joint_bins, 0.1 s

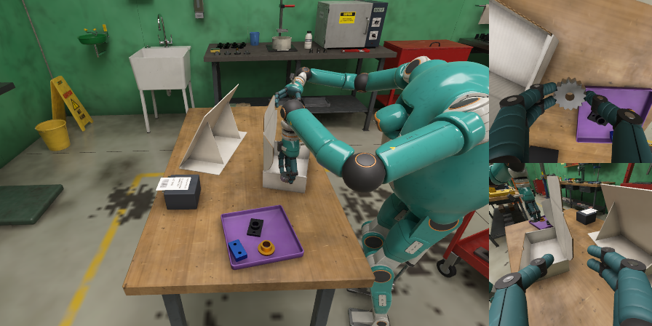R joints 42 59 -19 80 125 -66 22, 550 -244 1012, 29 89 -36, 95 -31 0, 50, tips 0 -34 145, 12 33 146, -12 33 147. L joints 68 51 -50 98 78 -100 -9, 474 194 926, -1 0 -100, -43 90 0, 41, tips 0 30 145, 12 -28 146, -12 -29 147. Torso joints 482. Base. Camera 415 1014 1495, 21 -81 -54, -97 -24 -2

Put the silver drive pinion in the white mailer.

128 128 128 128 128 128 128 101 128 128 128 128 128 128 128 128 128 132 118 125 127 126 127 134 53 128 128 128 128 128 128 128 128 128 128 128 128 128
